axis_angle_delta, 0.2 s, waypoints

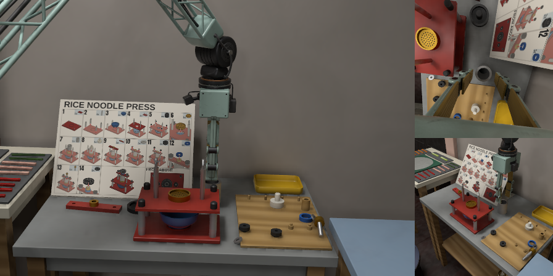R 801 319 877, 0 0 -100, 41 91 0, 70. Camera 194 -965 1406, 40 87 -30, 91 -41 3

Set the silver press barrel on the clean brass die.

position: -0.1 -0.2 -3.4; rotation: -0.12 0.97 -0.21 0.3
